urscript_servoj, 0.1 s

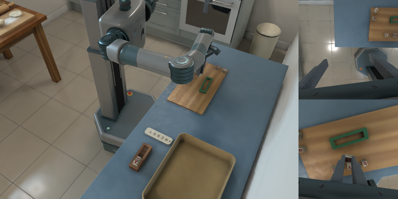R joints 99 18 -95 110 -83 85 -59, 515 -5 874, 0 0 -100, -51 -86 0, 19. L joints -13 134 32 115 133 -83 40, 448 344 1112, 0 0 -100, 0 -100 0, 128. Torso joints 582. Base. Camera 678 -1167 1890, -26 62 -74, 93 37 -1
servoj([1.7247, 0.3204, -1.6575, 1.9131, -1.4500, 1.4836, -1.0243]) # right
rq_move(218) # right
servoj([-0.2336, 2.3325, 0.5543, 1.9987, 2.3286, -1.4480, 0.6895]) # left
rq_move(0) # left
set_torso([0.582])
set_base([0.000, 0.000, 0.0000])

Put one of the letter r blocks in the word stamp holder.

servoj([1.7451, 0.4828, -1.6746, 2.0443, -1.4468, 1.4795, -0.9268]) # right
rq_move(236) # right
set_base([0.000, 0.000, 0.0005])
